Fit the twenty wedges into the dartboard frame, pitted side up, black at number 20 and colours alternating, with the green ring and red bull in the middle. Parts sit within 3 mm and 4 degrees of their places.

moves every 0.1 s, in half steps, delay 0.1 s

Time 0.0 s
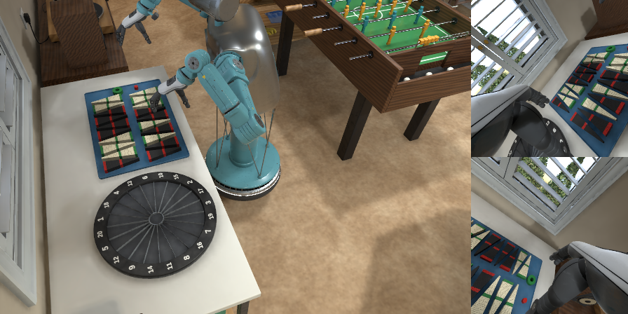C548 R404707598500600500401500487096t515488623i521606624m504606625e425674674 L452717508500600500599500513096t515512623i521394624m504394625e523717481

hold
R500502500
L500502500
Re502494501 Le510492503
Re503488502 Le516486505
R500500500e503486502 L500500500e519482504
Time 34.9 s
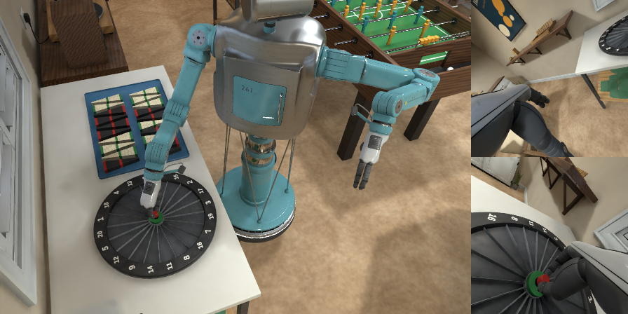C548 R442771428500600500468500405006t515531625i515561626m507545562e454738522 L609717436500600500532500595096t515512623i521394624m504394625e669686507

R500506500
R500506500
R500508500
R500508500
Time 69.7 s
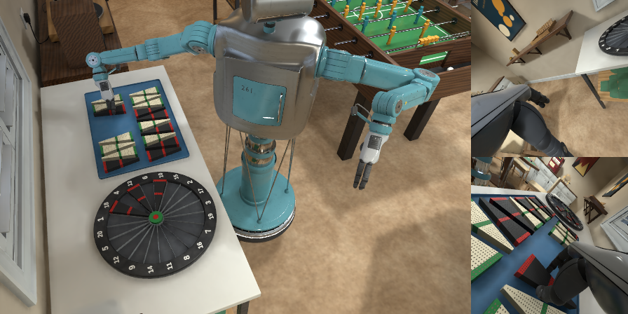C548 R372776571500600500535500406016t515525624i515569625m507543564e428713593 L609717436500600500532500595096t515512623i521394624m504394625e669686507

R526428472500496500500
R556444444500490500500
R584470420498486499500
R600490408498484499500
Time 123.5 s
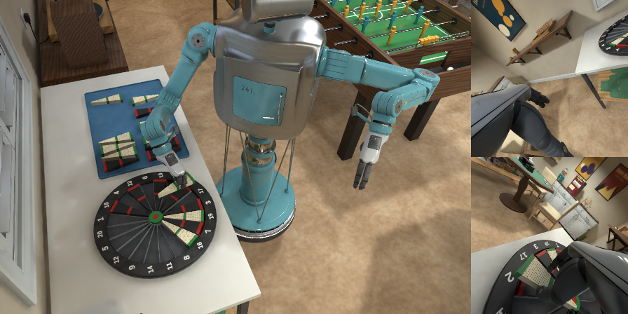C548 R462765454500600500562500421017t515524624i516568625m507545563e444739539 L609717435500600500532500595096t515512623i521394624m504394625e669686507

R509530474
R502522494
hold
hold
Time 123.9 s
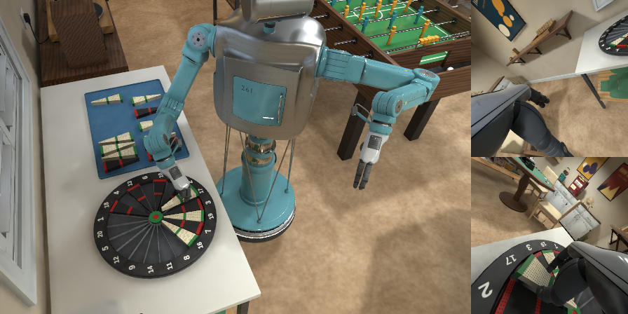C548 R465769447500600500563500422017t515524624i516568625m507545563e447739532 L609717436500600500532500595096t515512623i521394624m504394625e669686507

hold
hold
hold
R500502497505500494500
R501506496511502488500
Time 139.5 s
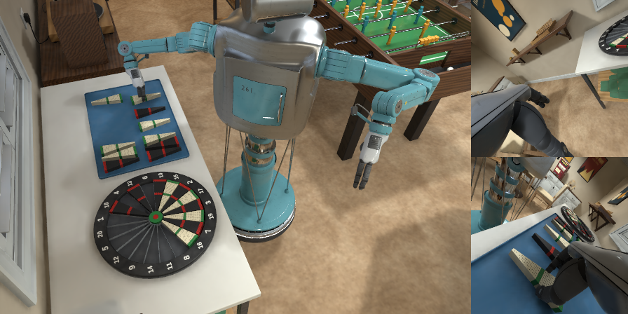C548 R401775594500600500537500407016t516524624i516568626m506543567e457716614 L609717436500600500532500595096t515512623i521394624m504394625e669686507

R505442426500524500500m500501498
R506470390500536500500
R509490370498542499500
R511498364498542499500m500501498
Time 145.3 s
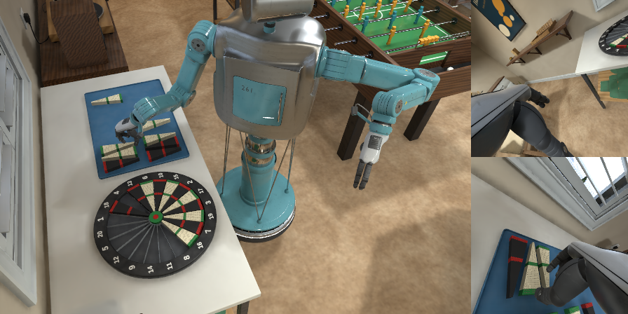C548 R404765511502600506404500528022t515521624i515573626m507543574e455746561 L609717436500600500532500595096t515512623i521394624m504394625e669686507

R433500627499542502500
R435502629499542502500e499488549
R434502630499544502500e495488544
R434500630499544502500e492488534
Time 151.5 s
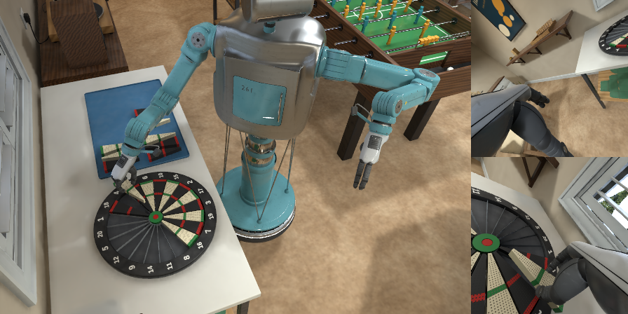C548 R416765449500600501439501421017t516524624i515568626m507544563e440737539 L609717435500600500532500595096t515512623i521394624m504394625e669686507

R508530476
R502520494
hold
hold
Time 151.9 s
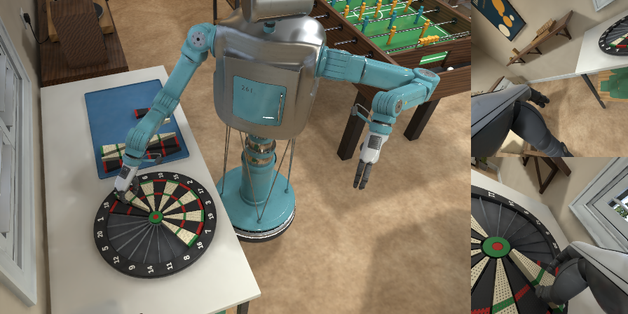C548 R418770444500600500446500416017t516524624i515568626m507544563e442737535 L609717436500600500532500595096t515512623i521394624m504394625e669686507

hold
hold
R501502498504500505500
R502506497508500513500
R502512497509500514500
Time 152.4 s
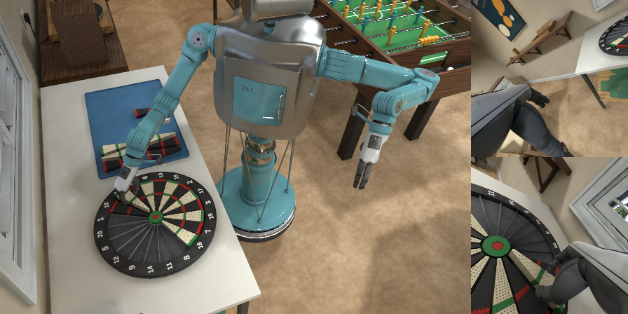C548 R418770444497600502446500416017t516524624i515568626m507544563e442737534 L609717436500600500532500595096t515512623i521394624m504394625e669686507

R504516498507500510500
R504518498505500506500
R504514498
R502508497
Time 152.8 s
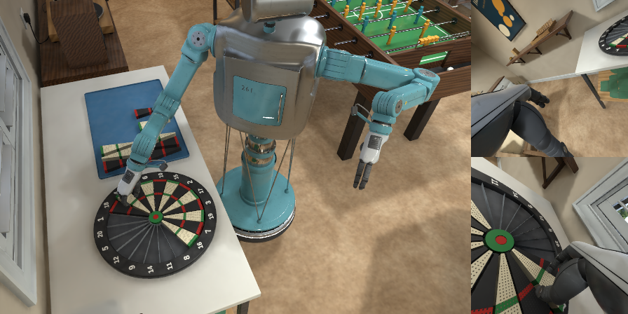C548 R418773443490599506445500416017t516524624i515568626m507544563e443737532 L609717436500600500532500595096t515512623i521394624m504394625e669686507

hold
hold
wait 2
R502504501t501505499i501495499
Rt501500500i500499500
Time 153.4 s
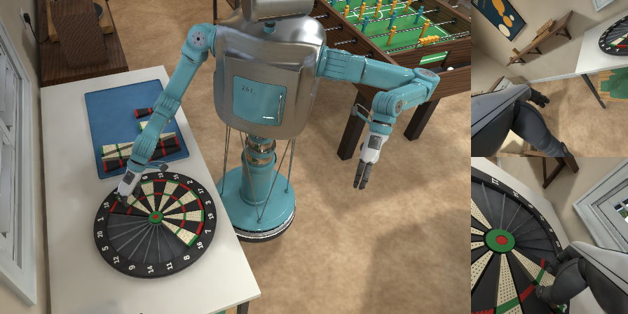C548 R418773443490599506445500416017t515524624i515567626m507544563e443737532 L609717436500600500532500595096t515512623i521394624m504394625e669686507

R500506500t500499500i500501500
Rt500499500i500502500
Rt500499500i500503500
R502502501t500498500i500504500
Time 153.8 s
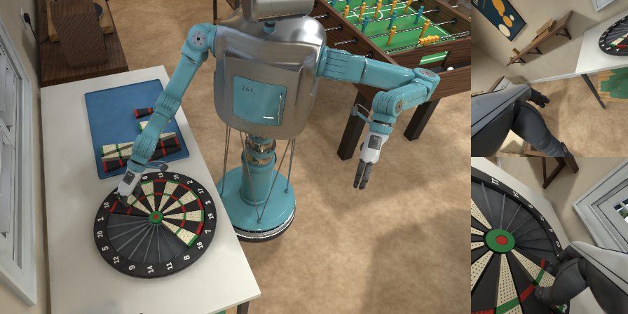C548 R418773443490599506445500416019t516522625i515568626m507544563e444737532 L609717436500600500532500595096t515512623i521394624m504394625e669686507

R500490503t500497500i500505500
R499474504t500497500i500505500
R498446516498498499500t500500499m500499504
R498430536498492499500t500501500i500501500m500499507
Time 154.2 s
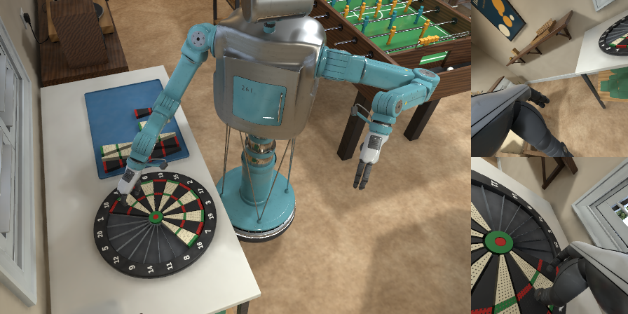C548 R419770444491599506446500416025t515519625i515573626m507544563e443737532 L609717435500600500532500595096t515512623i521394624m504394625e669686507

R496446576498486499500t500502500i500499500m500499507
R496474614500480497500m500500506e457496615
R494492632501476496500e460488642
R495498635501474496500m500500503
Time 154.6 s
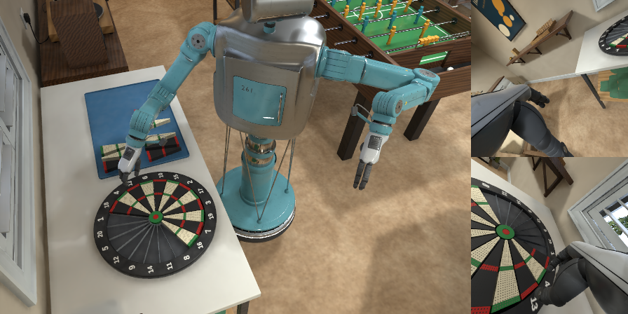C548 R418760461491600504455499410022t516521624i515573626m507543572e437736546 L609717436500600500532500595096t515512623i521394624m504394625e669686507

R496500636500474497500
R495500638500474497500
R495500638501474496500e518448647
R494500637501474496500e539448636
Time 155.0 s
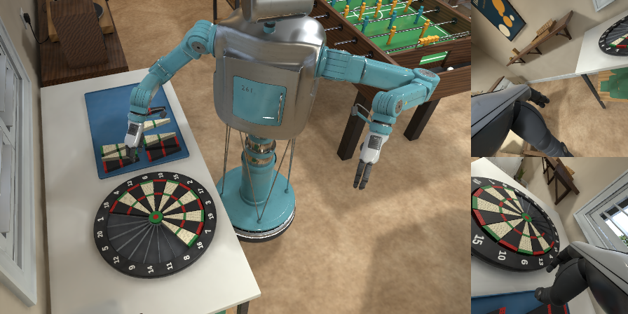C548 R417760490492600501473499404022t516521624i515573626m507543574e433729579 L609717436500600500532500595096t515512623i521394624m504394625e669686507

R495502635501474496500e555444625
R494500637502474497500e563438613
R492500638502474497500e568436600
R491500637501476498500e579454578
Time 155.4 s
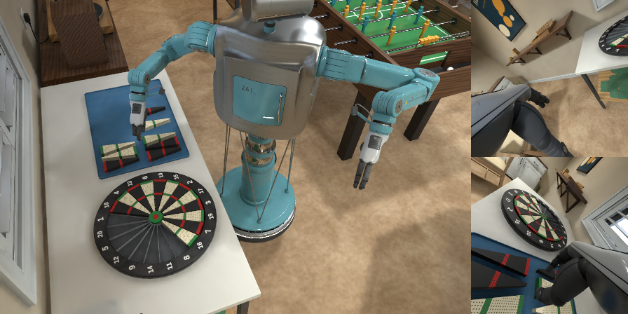C548 R417760518495600500492500400022t516521624i515573626m507543574e444718605 L609717436500600500532500595096t515512623i521394624m504394625e669686507

R491502637501476498500e593492549
R492502638501474496500e591514525
R494502640501474496500e573508516
R492500638502474497500e553506509
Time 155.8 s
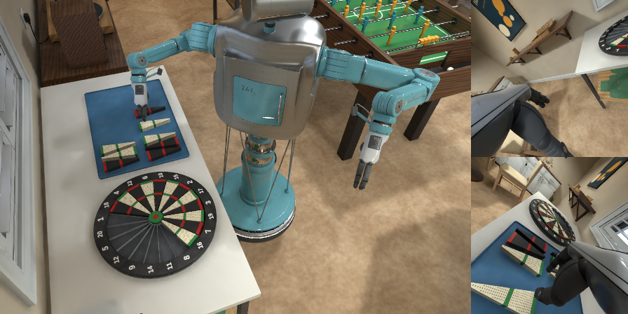C548 R416760547497600499511499401022t516521624i515573626m507543574e463714617 L609717435500600500532500595096t515512623i521394624m504394625e669686507

R494502637502474497500e534504505
R494504632502476497500e519502501
R495510621502478497500e508492506
R496516599502482497500
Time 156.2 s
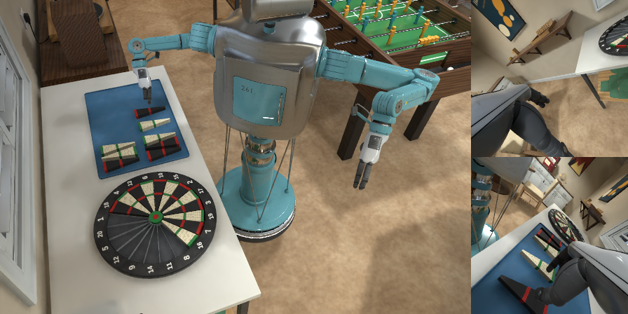C548 R415760574498600499528499404022t516521624i515573626m507543574e472715618 L609717435500600500532500595096t515512623i521394624m504394625e669686507

R498526560502490497500
R498528526
R500520507503498500500
hold
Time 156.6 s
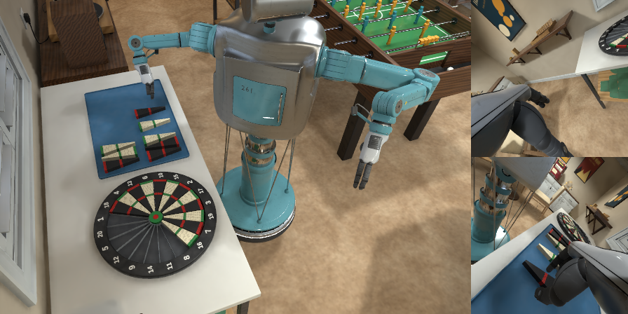C548 R415765585500600499535499406022t516521624i515573626m507543574e471713619 L609717436500600500532500595096t515512623i521394624m504394625e669686507

hold
hold
hold
B502502500
B509507500
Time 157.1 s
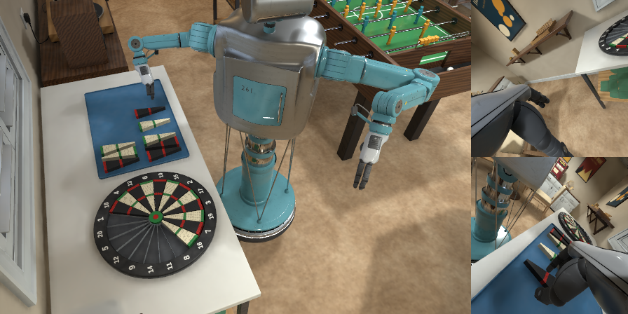C548 R415766585500600500535500406022t516521624i515573626m507543574e471713619 L609717436500600500532500595096t515512623i521394624m504394625e669686507

B519515501
B529523501
B537530502
B543535502
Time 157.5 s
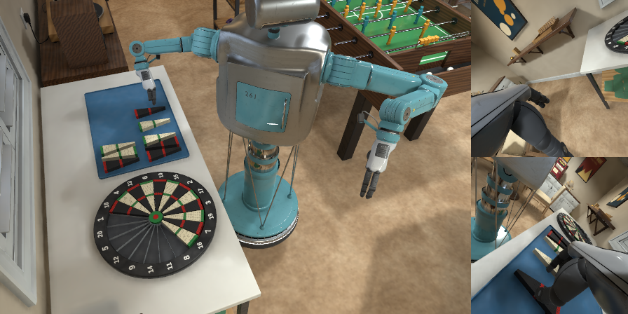C548 R419766574500600500535500407022t516521624i515573626m507543574e474713610 L613717425500600500532500595096t515512623i521394624m504394625e672686499

B547538502
B549539502
B548539503
B546537503
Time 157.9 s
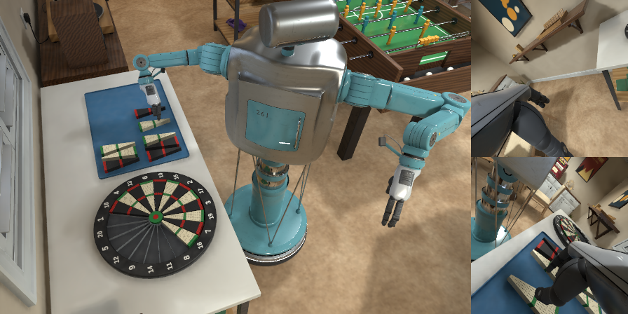C548 R428766548500600500536500407022t516521624i515573626m507543574e483713585 L624717400500600500531500595096t515512623i521394624m504394625e681686475

B541533502
B535528501
B527522501
B518514501
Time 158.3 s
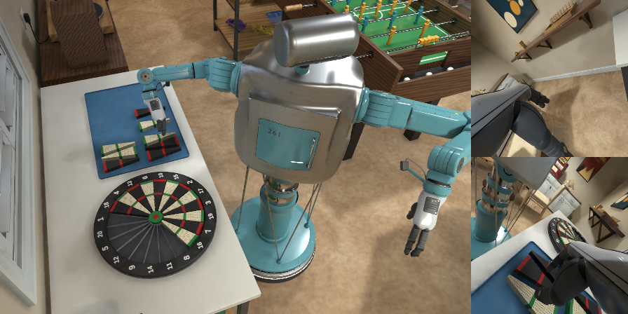C548 R436765526500600500537500407022t516521624i515573626m507543574e491713563 L632717379500600500530500595096t515512623i521394624m504394625e690686454

B508506501
hold
hold
hold
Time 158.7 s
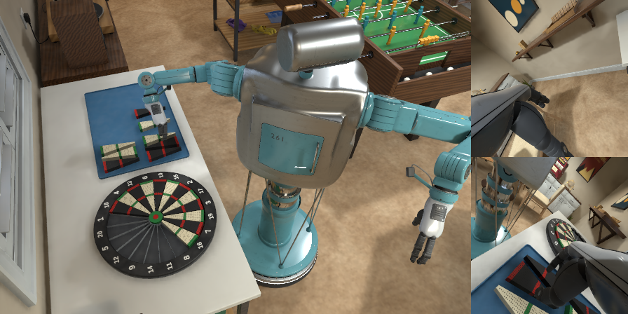C548 R437766522500600500537500407022t516521624i515573626m507543574e493713557 L634717376500600500530500595096t515512623i521394624m504394625e692686449

hold
hold
hold
R501516498
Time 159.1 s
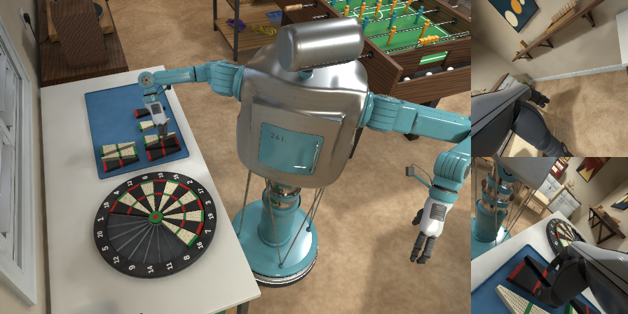C548 R437766522500600500537500407022t516521624i515573626m507543574e493713557 L634717376500600500530500595096t515512623i521394624m504394625e692686449

R505532496
R506538495
R505536496500502500500
R502522497
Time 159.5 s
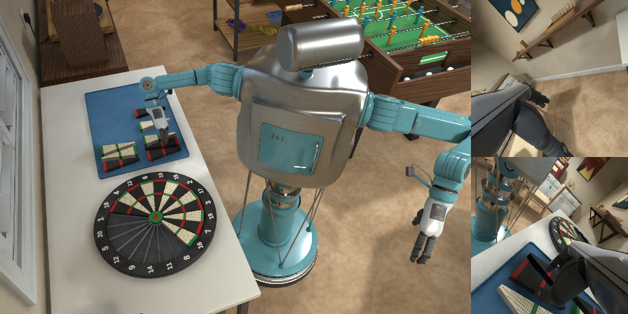C548 R438772521500600500537500407022t516521624i515573626m507543574e493715556 L634717376500600500530500595096t515512623i521394624m504394625e692686449

R501508498
hold
hold
hold
R500518503
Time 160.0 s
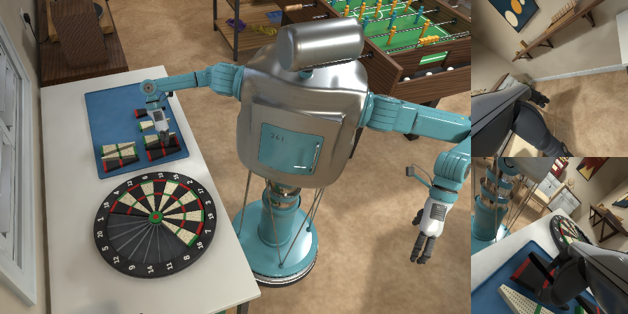C548 R438774521500600500536500407022t516521624i515573626m507543574e494717555 L634717376500600500530500595096t515512623i521394624m504394625e692686449

R500532503
R500526503500498500500
R500510500
hold
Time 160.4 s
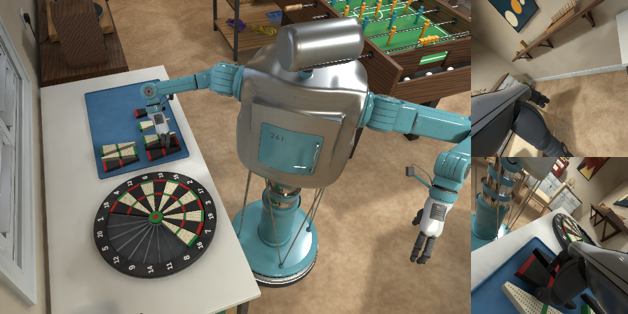C548 R438778522500600500537500407022t516521624i515573626m507543574e494718554 L634717376500600500530500595096t515512623i521394624m504394625e692686449

hold
Rt500502500i500497500
Rt500505500i500495500
R500502500i500495500
Rt500501500i500497500
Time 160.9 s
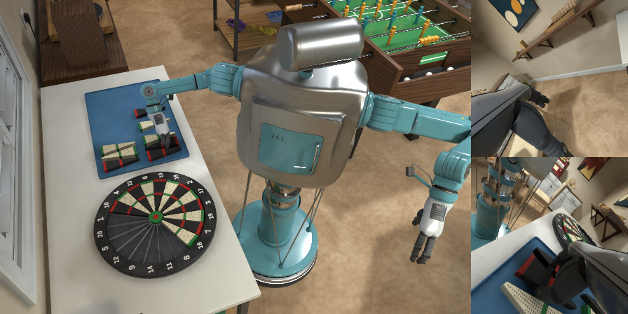C548 R438778522500600500537500407018t516523624i515570626m507543574e493718554 L634717376500600500530500595096t515512623i521394624m504394625e692686449

Rt500503499i501496499
Rt500507498i501492498m500500497
Rt500509498i501491498
Ri501491498m500500497
Rm500500497
R500496500m500500497
R500484500t501509498m500500497
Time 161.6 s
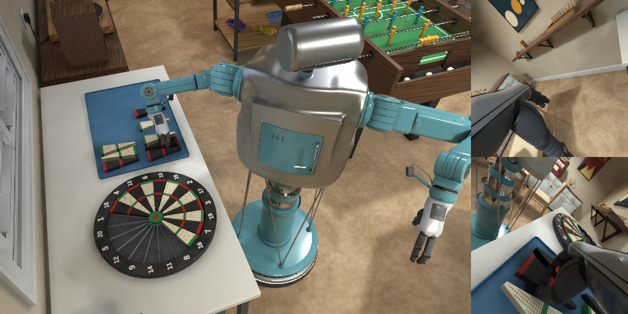C548 R438779522500600500537500407016t515524624i516568625m507543570e493718554 L634717376500600500530500595096t515512623i521394624m504394625e692686449

R500466497500502500500
R495440479500506500500m500500497
R490426456500512500500
R484444417500524500500m500500497
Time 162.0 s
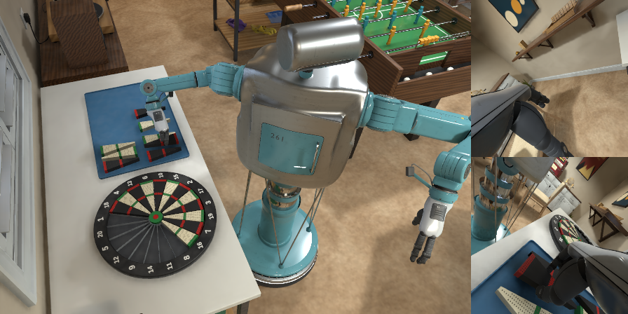C548 R438771520500600500535500406016t515524624i516568625m507543567e494716555 L634717376500600500530500595096t515512623i521394624m504394625e692686449

R479474380500534500500
R482494360498540499500
R487498356497542500500m500501499
R495500355499542502500e480552450
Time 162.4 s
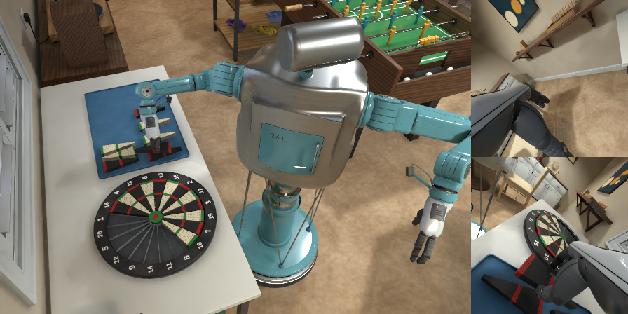C548 R434764498500600501513501401016t516525624i516568625m507543564e490720552 L634717376500600500530500595096t515512623i521394624m504394625e692686449

R504500354499544502500e477554441
R512500355499544502500e481556431
R521500357499544502500e485560419
R533500358497544500500e491564404
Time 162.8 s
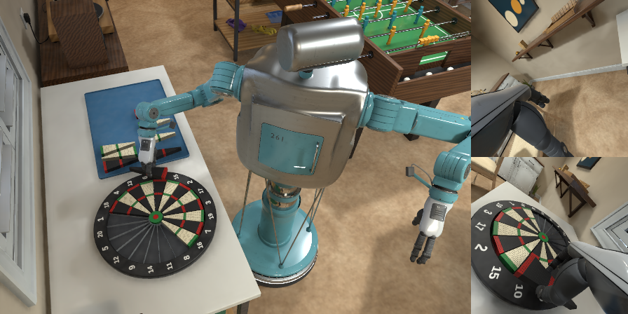C548 R434764467500600501482501402017t516525624i516568625m507544563e485731540 L634717376500600500530500595096t515512623i521394624m504394625e692686449

R542500359497544500500e502564390
R551498364499544502500e514558376
R558498367500544500500e527550369
R567498373500542500500e521534377
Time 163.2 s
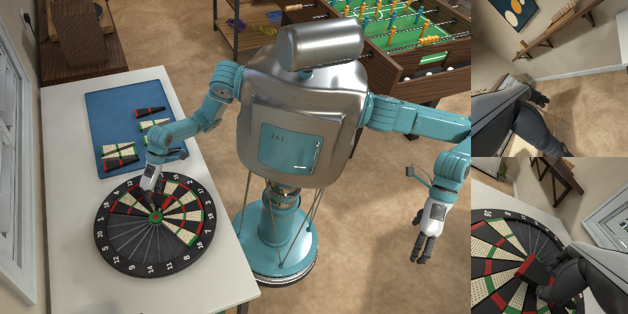C548 R442764438500600501452501412017t516525624i516568625m507544563e484744517 L634717376500600500530500595096t515512623i521394624m504394625e692686449

R570500378499540502500e508518392
R568506391499536502500e492504410
R561514411499530502500e485496427
R536524447500518500500e490496460
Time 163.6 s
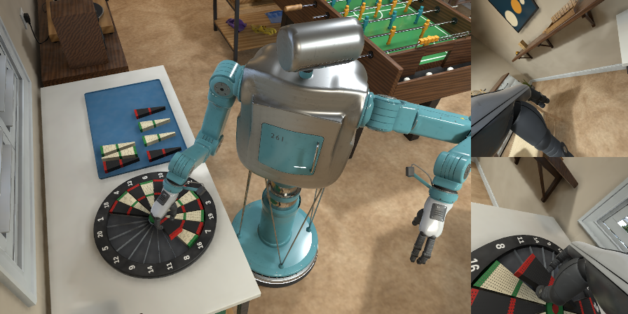C548 R456765412500600500429500430017t516525624i516568625m507544563e486749493 L634717376500600500530500595096t515512623i521394624m504394625e692686449

R515530479498508499500e490498493
R505520496498502499500e491498508
hold
R500502500
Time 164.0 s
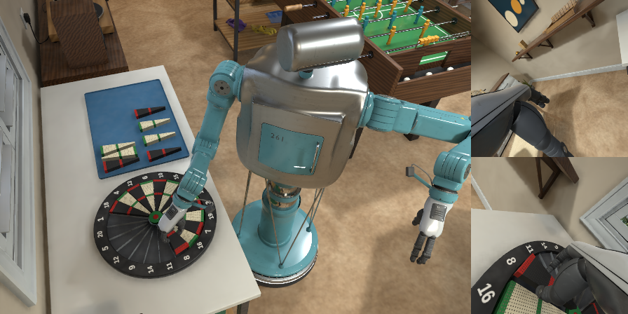C548 R461769405500600500423500437017t516525624i516568625m507544563e484748488 L634717376500600500530500595096t515512623i521394624m504394625e692686449

hold
R500500500
hold
hold
R498500503498500499500
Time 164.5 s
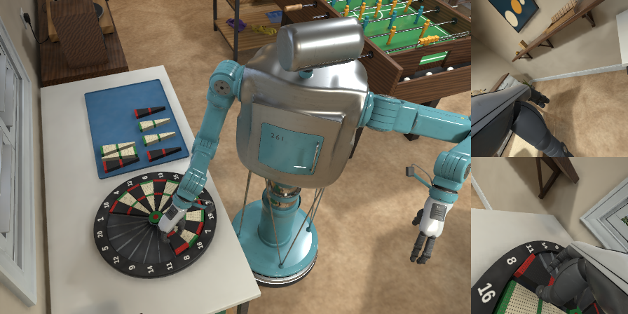C548 R461770405500600500423500436017t516525624i516568625m507544563e484748489 L634717376500600500530500595096t515512623i521394624m504394625e692686449

R495502506497502498500
R495502506494502495500
R498504503489500492500
R498510503488500489500
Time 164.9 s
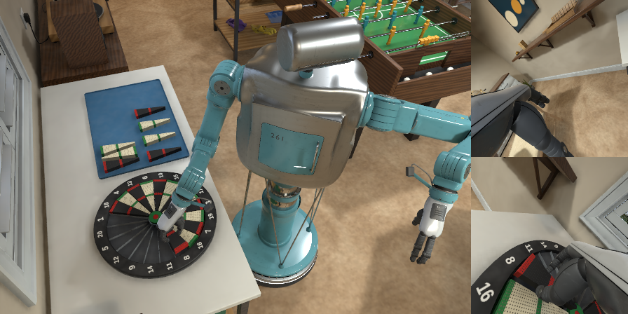C548 R461770406503600496422500437017t516525624i516568625m507544563e484748491 L634717376500600500530500595096t515512623i521394624m504394625e692686449

R496516505490500490500
R496516505494500495500
R496514505
hold
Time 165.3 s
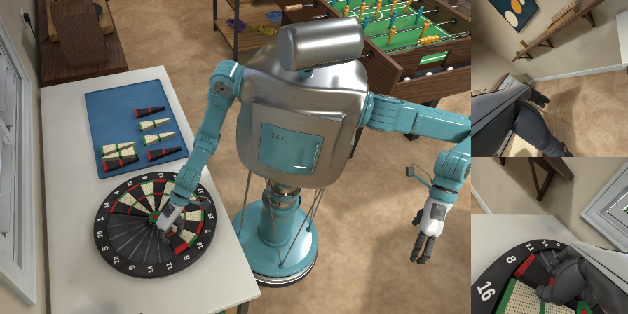C548 R460773406508599490422500437017t516525624i516568625m507544563e485748495 L634717376500600500530500595096t515512623i521394624m504394625e692686449

hold
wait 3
R500502500t501504499i500496499
Rt501500500i500499500
Rt500499500i500501500
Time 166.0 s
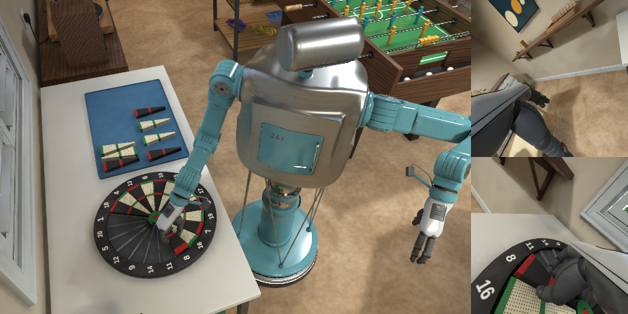C548 R460774406508599490422500437017t516524624i515569625m507544563e485748496 L634717376500600500530500595096t515512623i521394624m504394625e692686449

Rt500498500i500502500
hold
R500498500
R500486500
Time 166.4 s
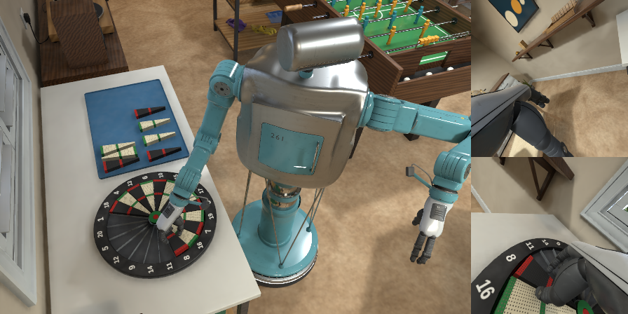C548 R460774406508599490422500437020t516522624i515571625m507544563e485748496 L634717376500600500530500595096t515512623i521394624m504394625e692686449

R496470505500498500500i500501500m500499503
R480452527500490500500m500500506
R458440556502482501500m500500506
R434438586503472502500t500499500m499500506
